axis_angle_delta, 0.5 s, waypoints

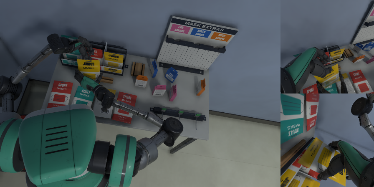R 487 33 962, 93 13 -35, -14 99 0, 96, tips 15 -13 122, 21 110 122, 4 107 124, -12 109 120, -28 106 101. L 526 28 1086, -11 -49 -86, -99 -2 14, 17, tips 15 -32 124, 21 -63 125, 4 -64 125, -12 -64 122, -27 -65 109. Base. Camera -65 -170 2043, 41 -7 -91, 12 -98 13

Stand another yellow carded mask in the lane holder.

right position: 0.0 0.0 0.0; gripper: 9.2; thumb: -0.1 1.3 0.3; index: 0.0 -1.0 0.3; middle: 0.0 -0.3 0.1; ring: 0.0 -0.2 0.1; little: 0.0 0.0 0.0
left position: -1.0 -0.2 -3.6; rotation: -0.44 0.16 0.88 0.9; gripper: 0.1; thumb: 0.0 -0.7 0.0; index: 0.0 0.9 0.0; middle: 0.0 1.1 0.0; ring: 0.0 1.1 0.0; little: 0.0 0.9 0.0
base: 0.0 0.0 0.0
